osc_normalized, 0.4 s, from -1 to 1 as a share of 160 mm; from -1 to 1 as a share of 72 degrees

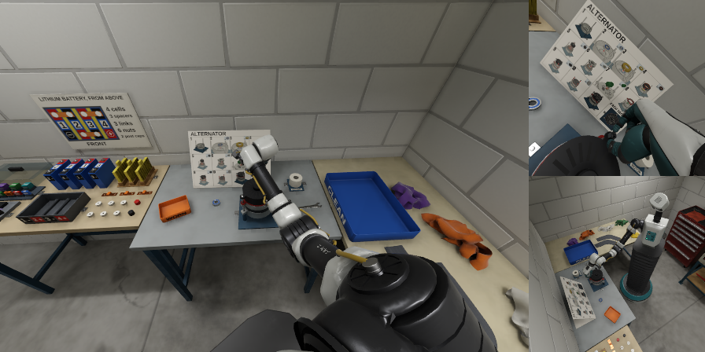R 592 -416 184, 0 0 -100, 91 -41 0, 6, tips 16 31 124, 15 61 125, 6 44 66, -10 41 58, -22 41 52. Base. Head -37 41. Camera 59 -56 733, 60 -45 -66, -60 -80 0

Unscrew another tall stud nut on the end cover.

[-0.007, 0.000, -0.003, 0.002, -0.002, -0.634, 0.95, -0.004, 0.035, 0.000, 0.003, -0.016, 0.001, 0.001, -0.005, 0.053, 0.001, -0.007, 0.060, 0.003, -0.018, 0.049, 0.000, 0.000, 0.000, 0.000, 0.000]
